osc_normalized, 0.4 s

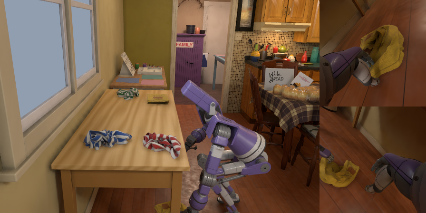R 386 -155 343, 0 0 -100, 94 34 0, 51, tips 15 13 124, 21 80 126, 4 80 126, -13 81 122. L 385 156 16, 1 -2 -100, -67 74 -2, 47, tips 15 -16 124, 21 -78 125, 4 -78 125, -13 -79 122. Base. Camera 616 1784 1450, -3 -95 -30, -100 2 2

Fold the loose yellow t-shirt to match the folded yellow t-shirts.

[0.000, 0.000, 0.000, 0.000, 0.000, 0.000, -0.07, 0.000, 0.000, 0.000, 0.000, 0.000, 0.000, 0.000, 0.000, 0.000, 0.000, 0.000, 0.000, -0.001, 0.000, -0.013, 0.008, 0.002, 0.032, 0.00, 0.000, 0.000, 0.000, 0.000, 0.000, 0.000, 0.000, 0.000, 0.000, 0.000, 0.000, 0.000, 0.000, 0.000, 0.000]
